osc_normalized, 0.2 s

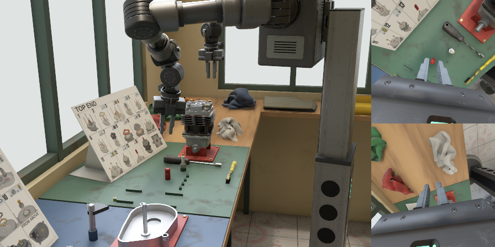R 491 -309 1083, 0 0 -100, -100 -7 0, 18. L 442 239 979, 18 -5 -98, -81 -57 -12, 21. Base. Camera -261 1545 1435, 41 -87 -28, -90 -43 -1

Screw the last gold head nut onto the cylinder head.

[0.000, 0.000, 0.000, 0.000, 0.000, 0.000, 0.68, 0.044, 0.274, -0.110, -0.050, -0.030, 0.191, 0.62, 0.000, 0.000, 0.000]
